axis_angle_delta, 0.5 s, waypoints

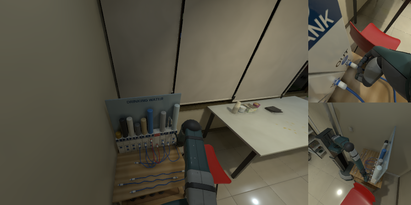R 631 -170 829, 39 49 -78, 7 -86 -50, 0, tips 14 37 106, 19 52 109, 7 45 63. Camera 29 156 1775, 83 -16 -54, -19 -98 0

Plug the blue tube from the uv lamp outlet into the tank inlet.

position: -0.1 0.1 0.0; rotation: -0.28 0.25 0.93 0.6; gripper: 1.1; thumb: 0.3 -0.8 0.1; index: -0.2 1.3 -0.1; middle: 0.0 -0.2 1.0
